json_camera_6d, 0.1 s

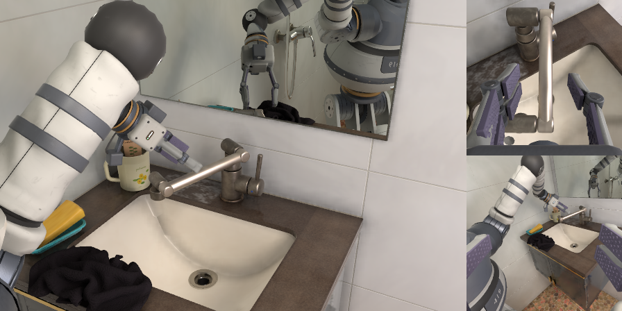R 62 123 262, -41 -35 84, 90 2 44, 120. L -95 5 938, 59 46 66, 54 38 -75, 60. Camera 1353, 0 -89 -45
{"right": {"position": [0.062, 0.123, 0.262], "rotation": [0.166, -0.937, -0.307, 0.899, 0.016, 0.438], "gripper": 0.120}, "left": {"position": [-0.095, 0.005, 0.938], "rotation": [0.596, -0.803, 0.023, 0.541, 0.380, -0.750], "gripper": 0.060}}

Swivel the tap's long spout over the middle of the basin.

{"right": {"position": [0.062, 0.123, 0.262], "rotation": [0.167, -0.937, -0.307, 0.898, 0.016, 0.439], "gripper": 0.120}, "left": {"position": [-0.093, 0.010, 0.943], "rotation": [0.594, -0.804, 0.028, 0.546, 0.379, -0.747], "gripper": 0.060}}
